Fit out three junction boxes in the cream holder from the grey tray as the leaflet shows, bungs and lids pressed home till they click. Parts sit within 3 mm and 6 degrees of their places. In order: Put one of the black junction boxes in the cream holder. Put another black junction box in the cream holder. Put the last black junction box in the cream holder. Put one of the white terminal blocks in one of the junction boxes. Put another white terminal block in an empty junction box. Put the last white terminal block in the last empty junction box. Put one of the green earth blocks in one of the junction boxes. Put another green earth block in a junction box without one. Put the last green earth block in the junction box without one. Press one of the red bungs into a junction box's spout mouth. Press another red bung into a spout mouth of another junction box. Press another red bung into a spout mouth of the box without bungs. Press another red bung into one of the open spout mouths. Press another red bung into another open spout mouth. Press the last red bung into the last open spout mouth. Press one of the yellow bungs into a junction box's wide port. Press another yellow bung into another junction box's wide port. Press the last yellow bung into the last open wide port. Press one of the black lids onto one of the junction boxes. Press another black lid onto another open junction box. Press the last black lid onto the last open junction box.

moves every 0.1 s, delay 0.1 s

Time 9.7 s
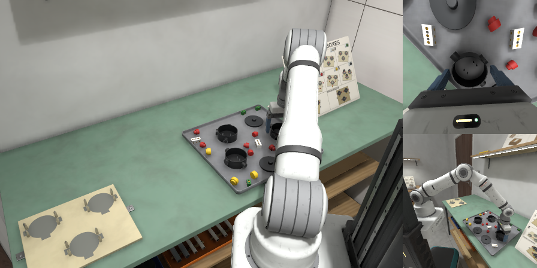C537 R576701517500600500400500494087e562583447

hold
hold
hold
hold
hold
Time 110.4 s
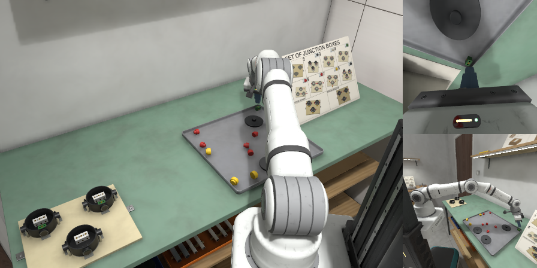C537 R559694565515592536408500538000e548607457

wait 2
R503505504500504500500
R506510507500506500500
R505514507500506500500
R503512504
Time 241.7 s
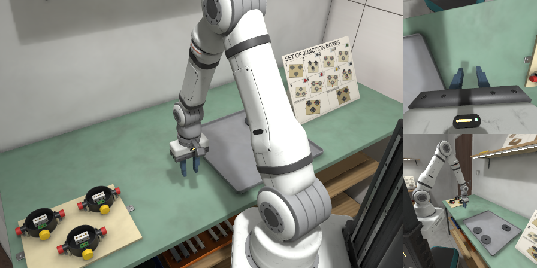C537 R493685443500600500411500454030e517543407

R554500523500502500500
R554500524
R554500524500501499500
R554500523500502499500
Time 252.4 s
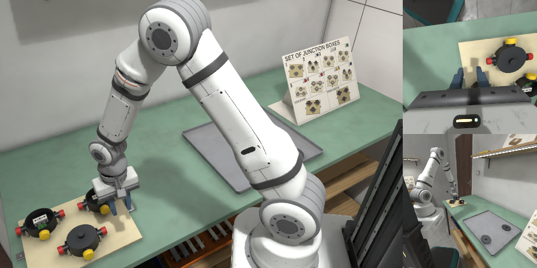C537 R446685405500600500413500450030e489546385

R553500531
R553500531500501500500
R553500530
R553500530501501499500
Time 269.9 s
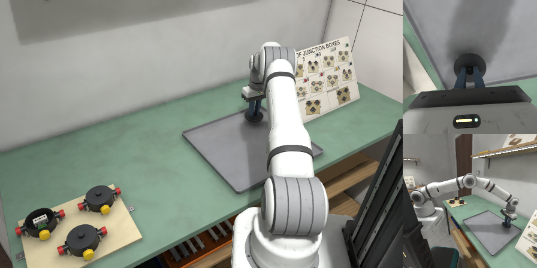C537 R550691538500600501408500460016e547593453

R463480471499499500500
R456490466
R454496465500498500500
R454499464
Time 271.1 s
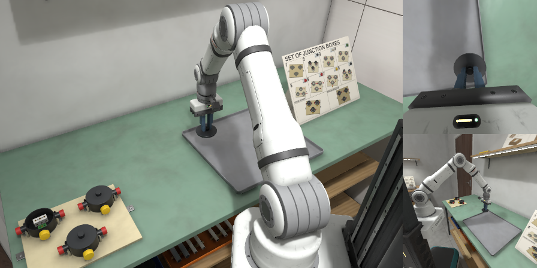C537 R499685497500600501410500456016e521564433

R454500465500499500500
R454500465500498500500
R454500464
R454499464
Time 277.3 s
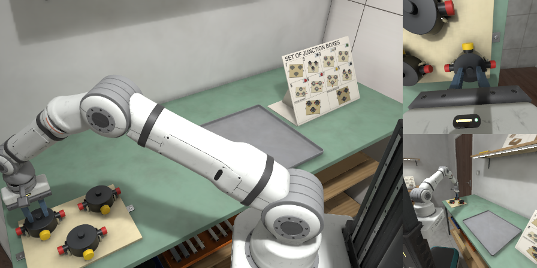C537 R379693402500600501415500447030e455584382

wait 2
R500490500
R501478500500500500540
R503464499500500500540
R507457497500500500540
R512452495500500500540
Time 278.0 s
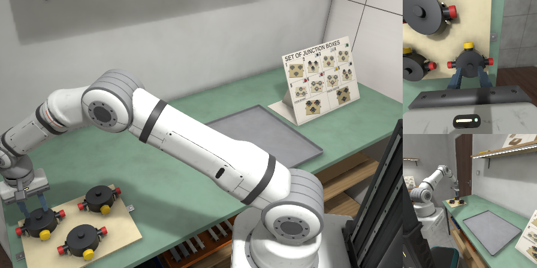C537 R380684402500600501415500447046e459577381

R519453492500500500540
R527457488500500500540
R533462485500500499540
R538468483499500499532
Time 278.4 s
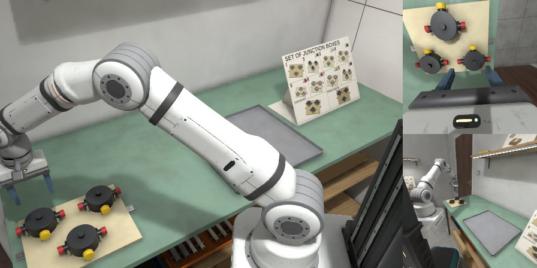C537 R389665398499600501415500447082e470561377

R541472482
R543475481
R542476481
R536480484
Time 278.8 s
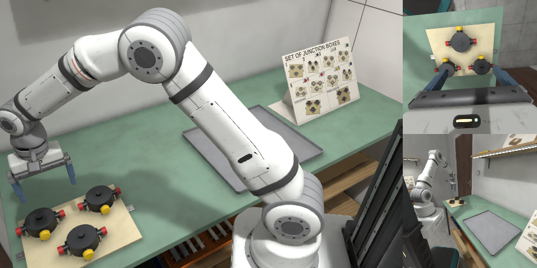C537 R405654391499600500415500447109e485546372

R527485489
R515492494
hold
hold
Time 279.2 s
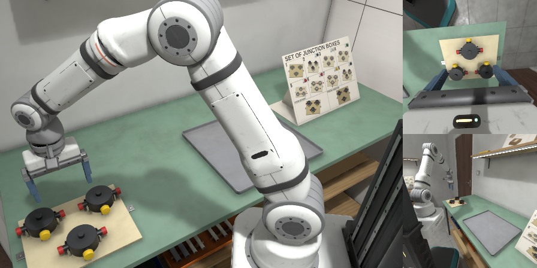C537 R415649387500600500415500447109e492541370

hold
hold
hold
hold
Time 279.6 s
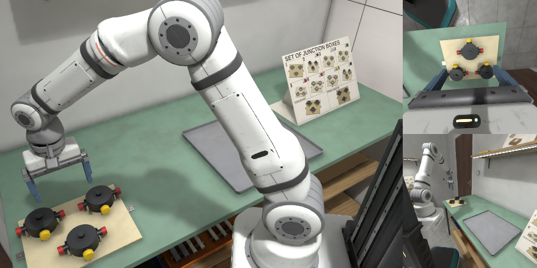C537 R415649387500600500415500447109e492541370

hold
hold
hold
hold
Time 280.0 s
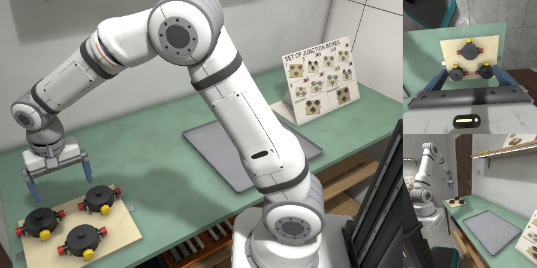C537 R415649387500600500415500447109e492541370

hold
hold
hold
hold
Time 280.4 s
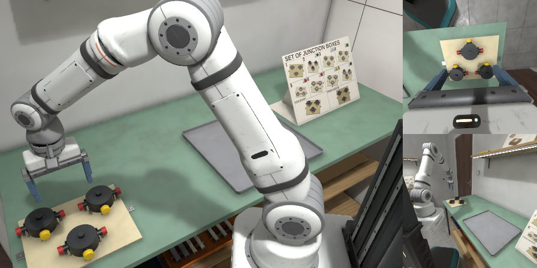C537 R415649387500600500415500447109e492541370

done
